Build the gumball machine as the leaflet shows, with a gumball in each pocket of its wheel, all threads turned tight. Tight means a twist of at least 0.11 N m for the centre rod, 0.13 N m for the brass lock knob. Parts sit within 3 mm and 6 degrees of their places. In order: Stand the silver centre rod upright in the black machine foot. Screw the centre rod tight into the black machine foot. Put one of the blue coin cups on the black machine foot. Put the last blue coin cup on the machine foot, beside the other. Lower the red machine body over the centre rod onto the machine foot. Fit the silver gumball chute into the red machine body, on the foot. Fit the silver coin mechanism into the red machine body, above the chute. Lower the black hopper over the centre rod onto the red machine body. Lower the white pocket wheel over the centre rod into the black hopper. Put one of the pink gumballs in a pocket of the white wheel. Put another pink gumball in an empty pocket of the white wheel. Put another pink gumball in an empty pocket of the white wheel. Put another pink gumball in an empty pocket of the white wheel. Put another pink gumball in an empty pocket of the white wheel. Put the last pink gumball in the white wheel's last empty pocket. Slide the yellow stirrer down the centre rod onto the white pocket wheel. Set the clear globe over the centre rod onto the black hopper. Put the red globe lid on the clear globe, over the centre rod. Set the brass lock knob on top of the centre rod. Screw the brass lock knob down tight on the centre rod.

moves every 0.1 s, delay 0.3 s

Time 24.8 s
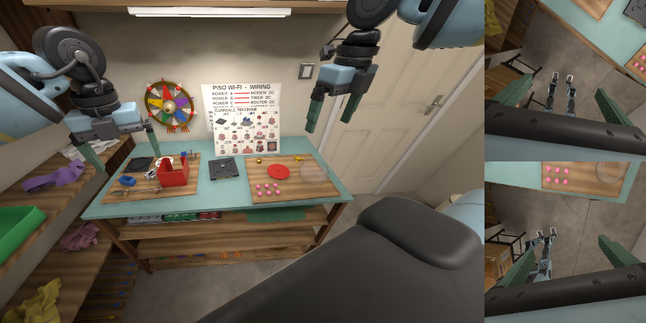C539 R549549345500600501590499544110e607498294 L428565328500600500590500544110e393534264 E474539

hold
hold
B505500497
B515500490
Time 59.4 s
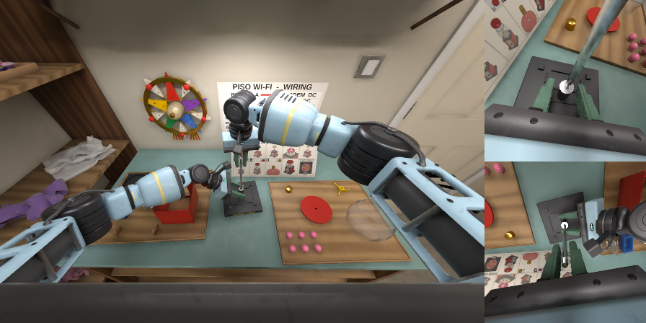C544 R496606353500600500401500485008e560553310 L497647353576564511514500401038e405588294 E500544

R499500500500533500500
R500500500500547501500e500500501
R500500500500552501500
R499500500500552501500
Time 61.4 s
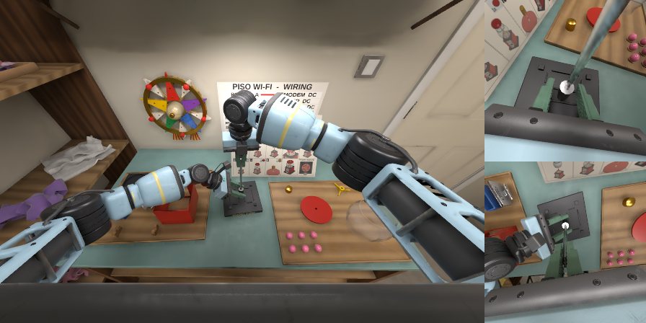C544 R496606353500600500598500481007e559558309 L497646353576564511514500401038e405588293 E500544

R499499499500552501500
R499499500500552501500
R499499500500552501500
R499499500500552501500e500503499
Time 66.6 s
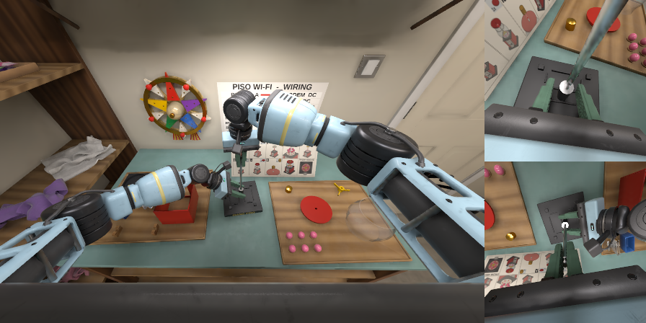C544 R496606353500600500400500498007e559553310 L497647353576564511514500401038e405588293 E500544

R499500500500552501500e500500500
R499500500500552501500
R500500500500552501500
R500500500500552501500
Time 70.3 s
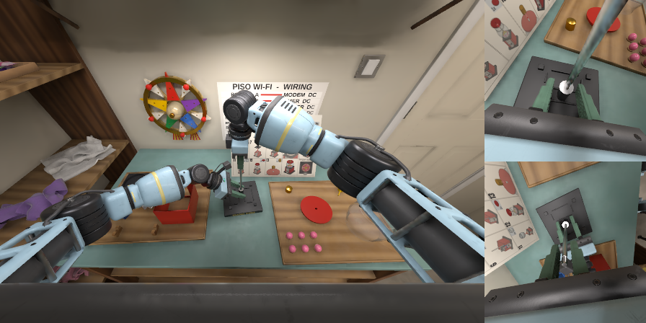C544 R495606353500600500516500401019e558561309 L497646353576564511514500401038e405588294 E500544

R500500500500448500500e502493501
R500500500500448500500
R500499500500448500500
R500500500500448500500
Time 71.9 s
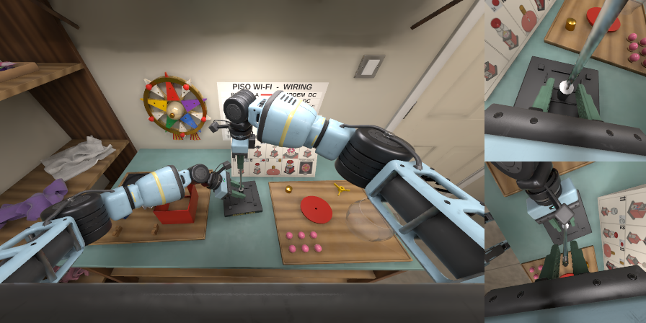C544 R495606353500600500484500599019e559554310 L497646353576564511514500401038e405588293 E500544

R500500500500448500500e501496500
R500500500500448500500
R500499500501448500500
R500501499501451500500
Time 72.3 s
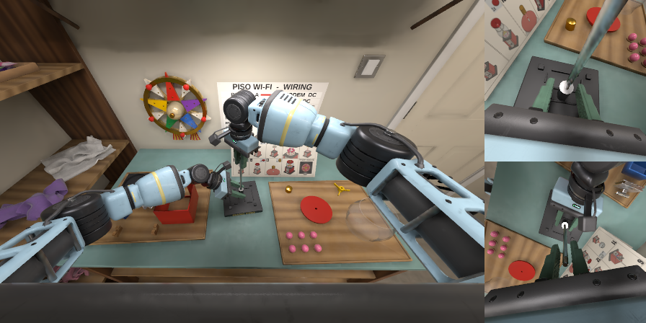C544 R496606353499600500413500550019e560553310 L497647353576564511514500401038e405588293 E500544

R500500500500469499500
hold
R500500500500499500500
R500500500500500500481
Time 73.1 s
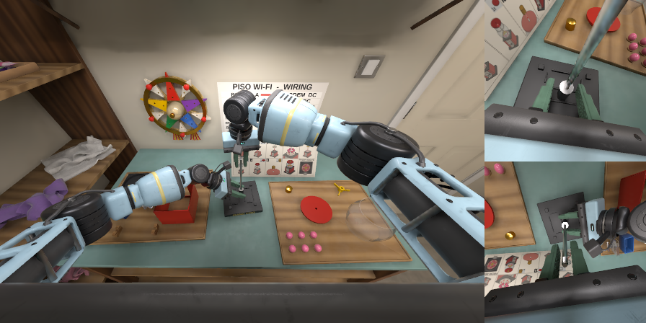C544 R496606353500600500401500485008e559553310 L497647353576564511514500401038e405588294 E500544

R500500500500522501500e502498501
R499500500500542500500
R499500500500551500500
R500500500500552501500
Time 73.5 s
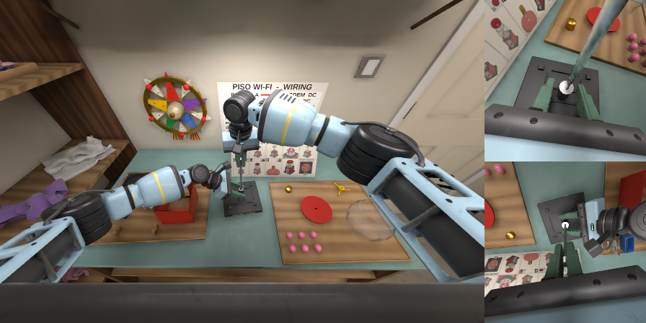C544 R496606353500600500400500492007e560553310 L497647353576564511514500401038e405588294 E500544

R500499500500552501500
R499499500500552501500e500500500
R499499500500552501500
R500499500500552501500
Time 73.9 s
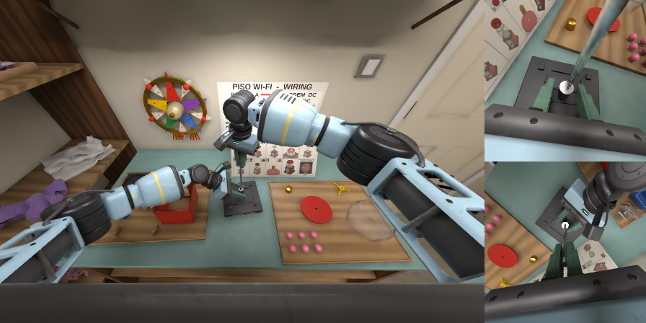C544 R496606353500600500422500562007e559554310 L497646353576564511514500401038e405588293 E500544

R500499500500552501500
R500499500500552501500e501501500
R500499500500552501500
R500499500500552501500
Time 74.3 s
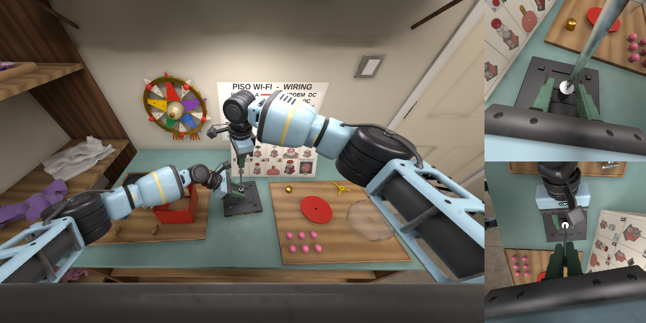C544 R496606353500600500489500599007e559555310 L497646353576564511514500401038e405588293 E500544

R499499500500552501500
R499499500500552501500
R500499499500552501500e501501500
R500499499500552501500
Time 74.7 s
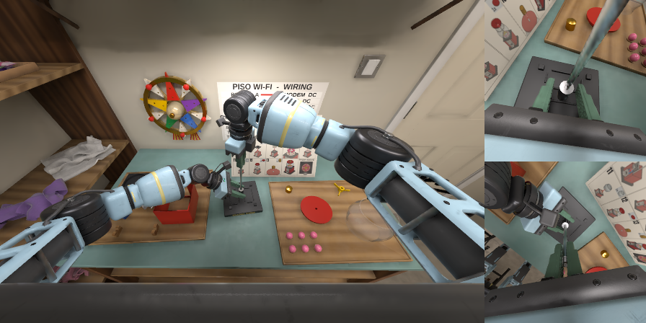C544 R496606353500600500562500578007e559556309 L497646353576564511514500401038e405588293 E500544

R499499499500552501500
R499499499500552501500
R499499499500552501500e500502500
R499499499500553501500
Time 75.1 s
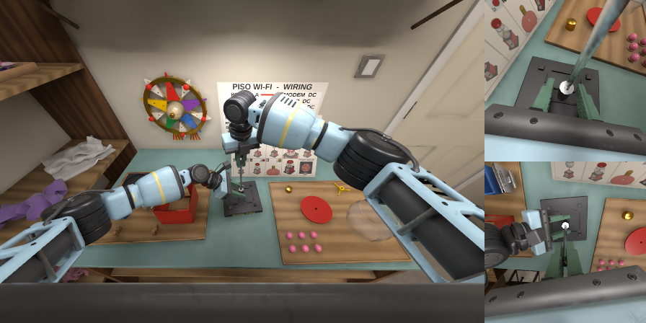C544 R496607353500600500599500511007e559558309 L497647353576564511514500401038e405588293 E500544

R499499500500553501500
R499498500500552501500
R499498499500552501500
R499498500500552501500e500503500
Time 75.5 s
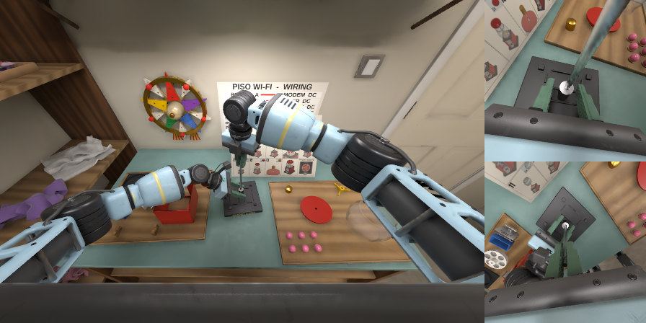C544 R496607353500600500577500437007e558559309 L497647353576564511514500401038e405588293 E500544

R499498500500552501500
R499498500501549501500
R499498500501530501500
R499498500501510501500
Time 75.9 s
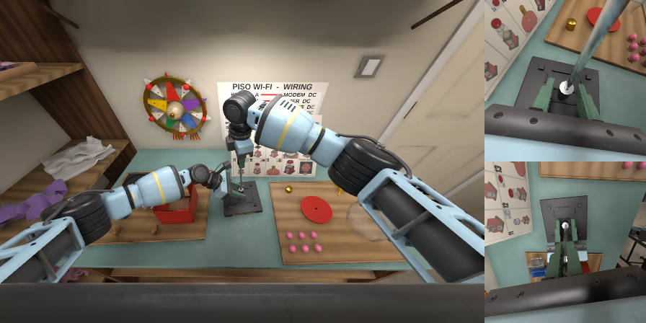C544 R496606353501600499500499400007e558561309 L497646353576564511514500401038e405588293 E500544

hold
hold
R499498500500500500512
hold
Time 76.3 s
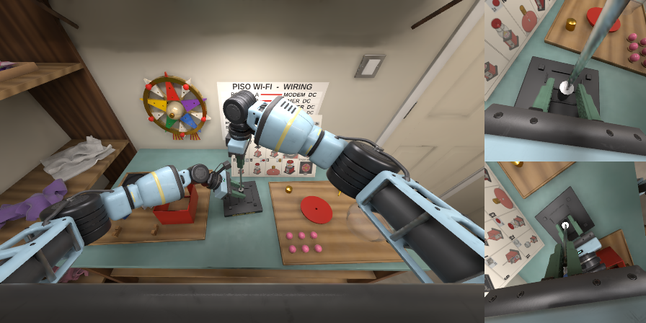C544 R496607352500600500473500404007e557563308 L496646353576564511514500401038e405588293 E500544

R499498500501500501500
hold
R501502500500488500500
R500501500500467499500e501494501
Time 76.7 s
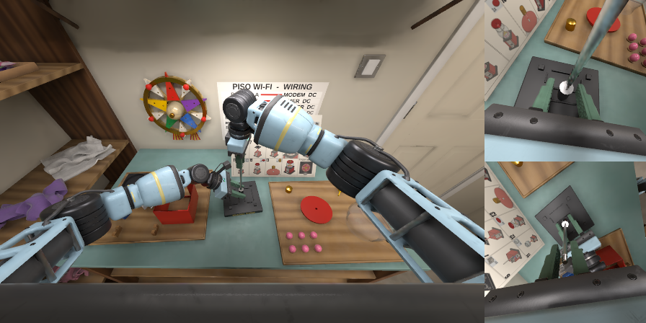C544 R495606353500600500473500404019e558562309 L497646353576564511514500401038e405588293 E500544

R500500500500453499500
R500499500500449500500
R501500500500448500500
R501500500501448500500e502493501
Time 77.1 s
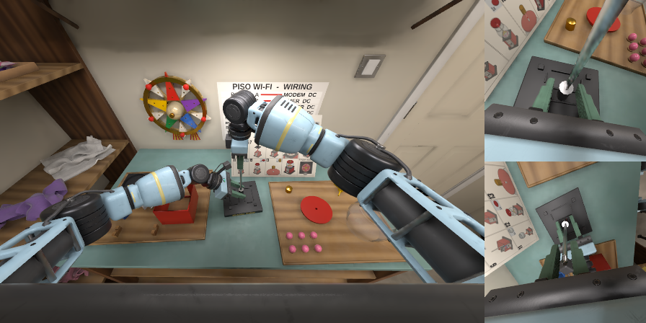C544 R495606353500600500525500403019e558561309 L497646353576564511514500401038e405588293 E500544

R500500500501448499500
R500499500500448499500
R500501500500448499500
R500500501500448500500
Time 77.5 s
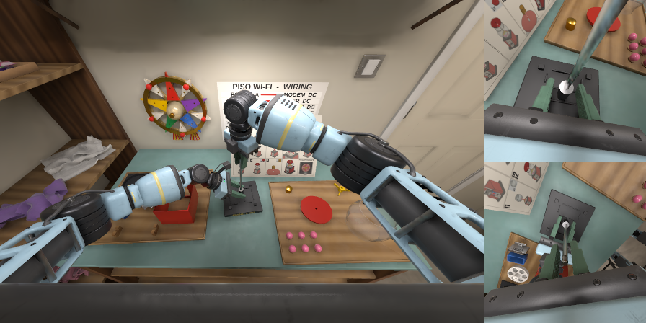C544 R495606353500600501581501441019e559559309 L497646353576564511514500401038e405588294 E500544

R500499500500447500500e502494501
R500500500500447500500
R500500500500448499500
R500500500500448499500
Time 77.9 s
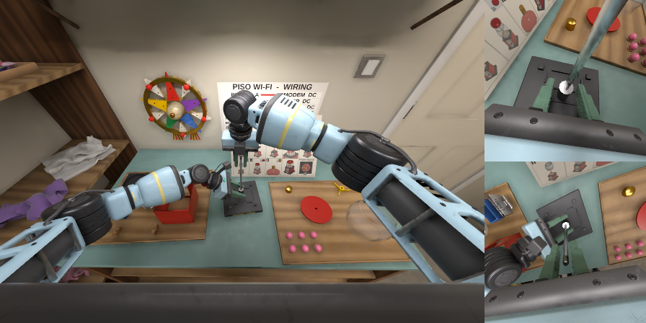C544 R495606353500600500597500526019e559557309 L497647353576564511514500401038e405588293 E500544

R500499500500448500500e502494501
R500500500500448500500
R500500500501448500500
R500499499501448500500
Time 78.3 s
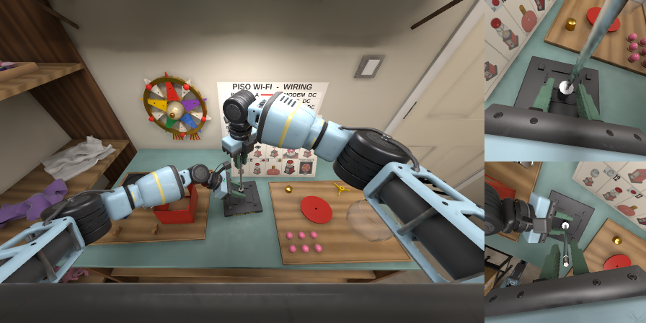C544 R496606353500600500550500587019e559556310 L497646353576564511514500401038e405588293 E500544

R501499500500448499500e500495500
R500500500500448499500
R499500500500448500500
R500501500500448500500
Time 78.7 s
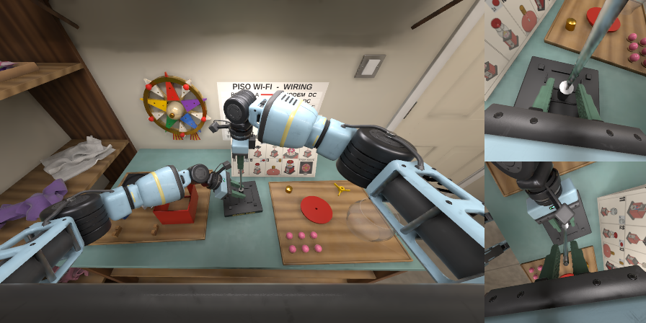C544 R496606353500600500474500596019e560554310 L497646353576564511514500401038e405588293 E500544

R500500500501448500500e501496500
R500500500501448500500
R500500500500448500500
R500501500500448499500
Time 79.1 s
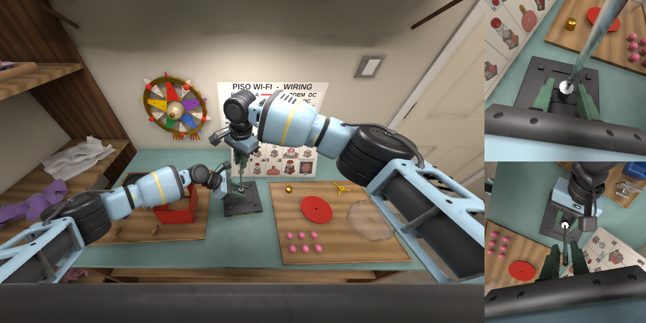C544 R495606353499600500413499549019e560554310 L497646353576564511514500401038e405588293 E500544

R500500500500459499500e500496501
R500499500500480500500
hold
hold
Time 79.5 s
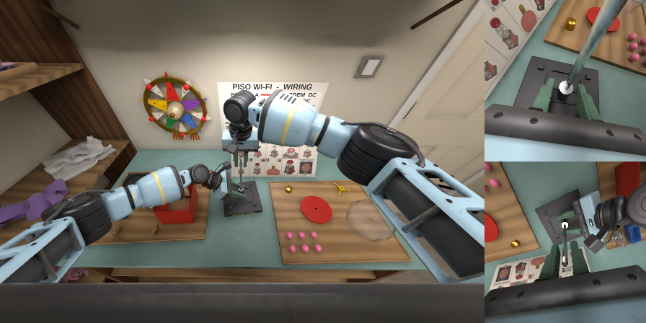C544 R495606353500600500401500489019e560552310 L497646353576564511514500401038e405588293 E500544

R500500500500501500481
hold
hold
hold
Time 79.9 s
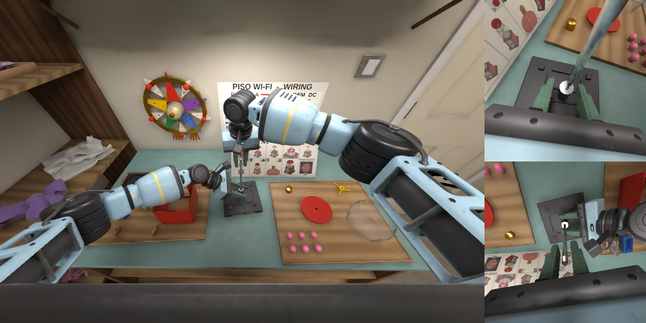C544 R496606353500600500401500485019e560552310 L497646353576564511514500401038e405588293 E500544

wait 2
R499500500500511500500
R499500500500532500500
R500500500500547501500
R500500500500552501500
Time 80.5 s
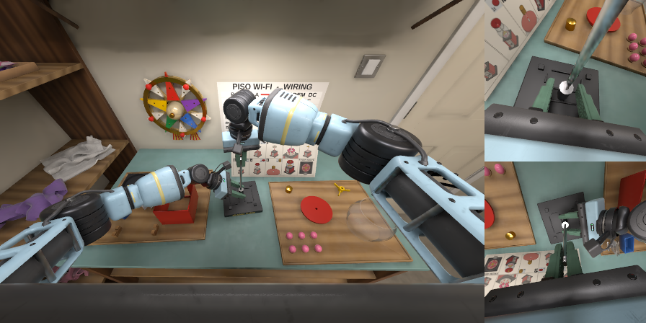C544 R496606353500600500401500487007e560552310 L497646353576564511514500401038e405588293 E500544

R499500500500552501500e500500499
R499500500500552501500
R499500500500552501500
R500500500500552501500
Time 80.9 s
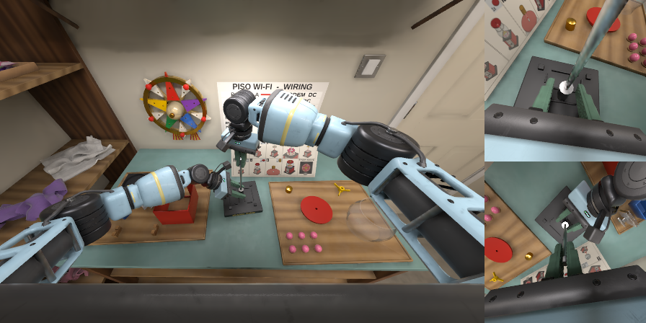C544 R496606353500600500421500561007e560553310 L497646353576564511514500401038e405588293 E500544

R500500500500553501500
R500500500500553501500e502501500
R500500500500552501500
R500500500500552501500
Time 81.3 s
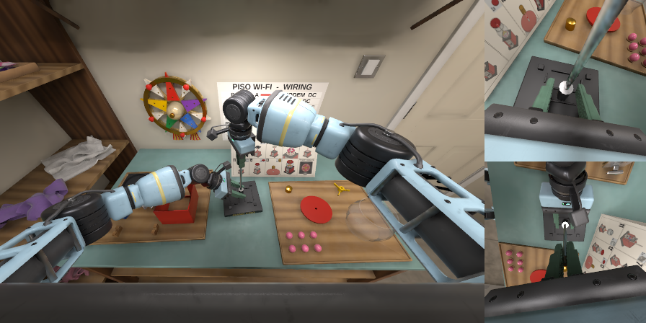C544 R496606353500600500478500598007e559555310 L497647353576564511514500401038e405588293 E500544

R499500500500552501500
R499500500500552501500
R500500500500552501500e501501500
R500500499500552501500
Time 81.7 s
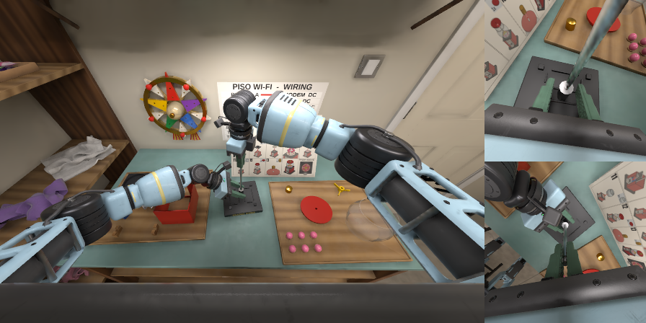C544 R496606353500600500554500584007e559556310 L497647353576564511514500401038e405588293 E500544

R499500499500552501500
R499499500500552501500
R499499500500552501500
R499499499500552501500e501502500
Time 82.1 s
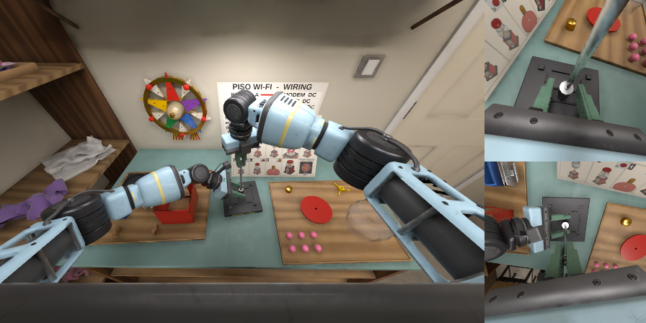C544 R496606353500600500598500521007e559557309 L497647353576564511514500401038e405588293 E500544

R499499499500552501500
R499499500500552501500
R499499500500552501500
R499499500500552501500e500504499
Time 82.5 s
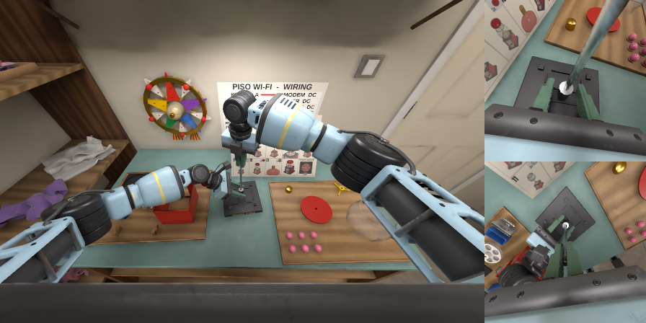C544 R496606353500600500584500445007e558559309 L497646353576564511514500401038e405588293 E500544

R499499500500553501500
R499499500501553501500
R500499500501541500500
R500499500500519500500
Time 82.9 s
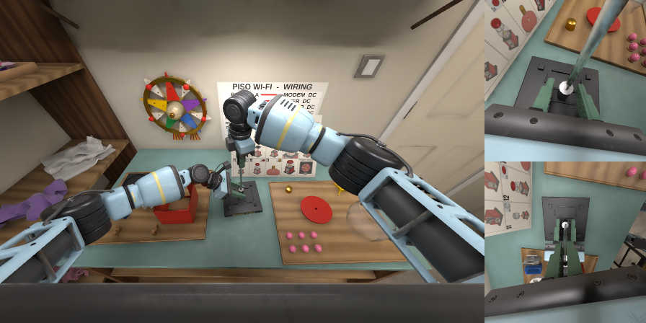C544 R496606353500600499520499402007e558561309 L497646353576564511514500401038e405588293 E500544

hold
hold
hold
hold
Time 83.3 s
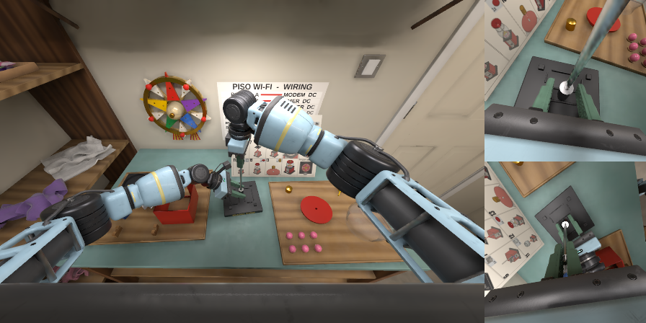C544 R495606353500600499474499403007e557563309 L497646353576564511514500401038e405588293 E500544

hold
R500498499
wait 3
R500498499501500500518 L500500500500500500462
hold
L500500499
hold
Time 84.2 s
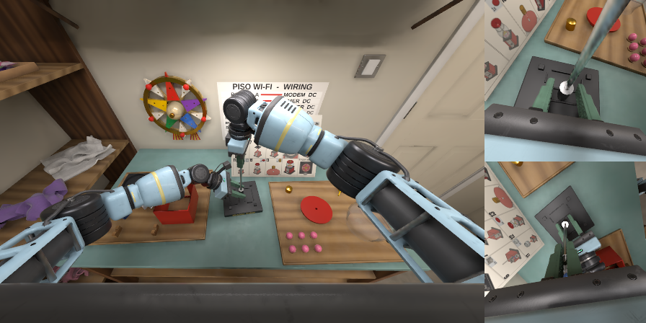C544 R496606353500600500474500403007e558563308 L497646353576564511514500401038e405588293 E500544

hold
hold
L500501500500503500500
L500501499500509500500
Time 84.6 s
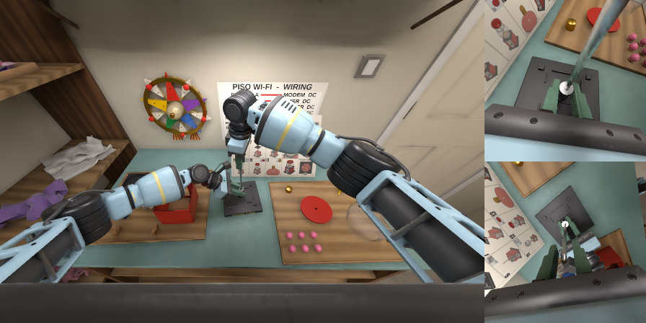C544 R495606353500600500474500403025e558563309 L497646353576564511514500401020e405588293 E500544

L500501499500513500500
R500500501 L500500499500513500500
L500501499500511500500
L500501500500510500500
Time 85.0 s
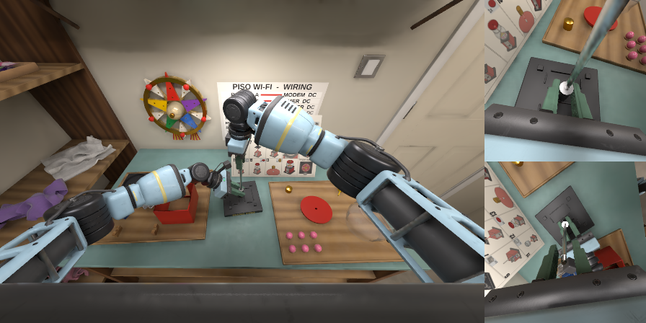C544 R495606353500600500474500403025e558563309 L497646353576564504506500400020e409589294 E500544

L500501500500508500500
hold
hold
hold
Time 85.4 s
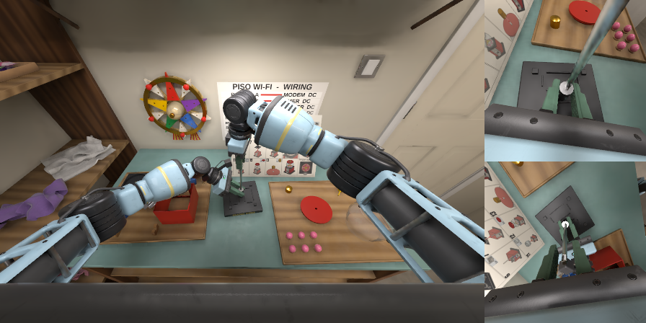C544 R496606353500600500474500403025e558563309 L497646353576564492490499400020e414589296 E500544

hold
hold
R500501501
hold
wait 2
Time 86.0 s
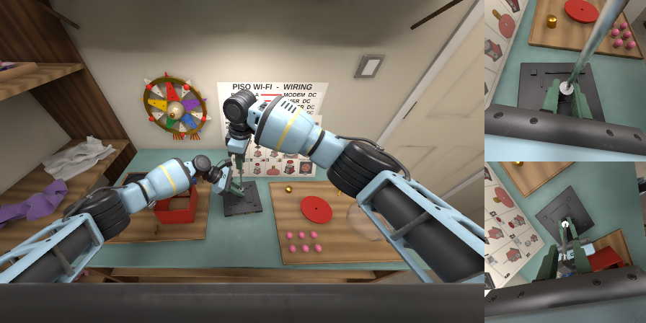C544 R496606353500600500474500403025e558563309 L497646353576564491488499401020e415589296 E500544

R500494500 L500501501500500500518
R500485500e500489502
R500474500e500483502
R501468500e498481502
R500472499 L500499499
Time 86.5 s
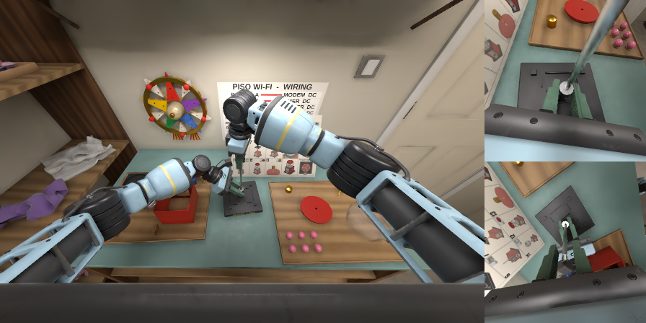C544 R495604353500600500474500403025e558561309 L496647353576564491489499401028e415589296 E500544

R500482499
R500491500
hold
hold
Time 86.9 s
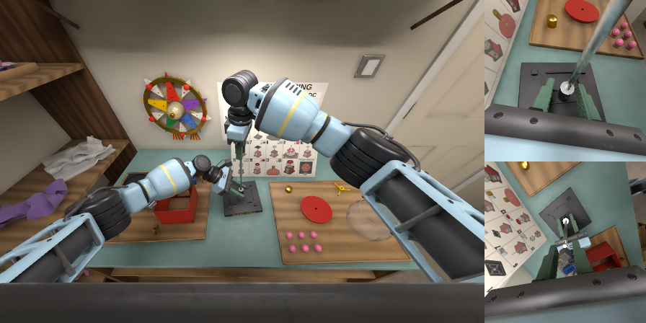C544 R496593353500600500474500403025e557555310 L497647353576564491488499401038e415589296 E500544

hold
hold
R500504500
R500509500500500500497
R500517501
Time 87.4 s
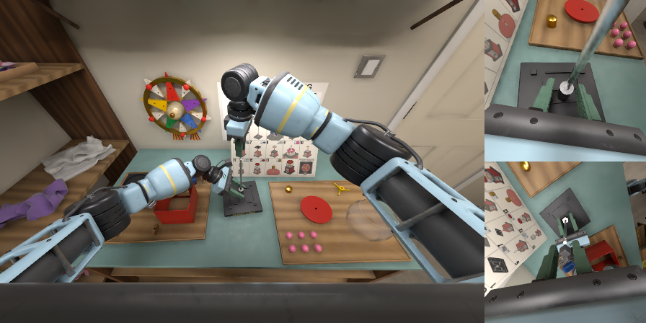C544 R496591353500600500474500403025e557554310 L497647353576564491488499401038e415589296 E500544

R500522501
R500525501
R500524500500500500497
R500518500
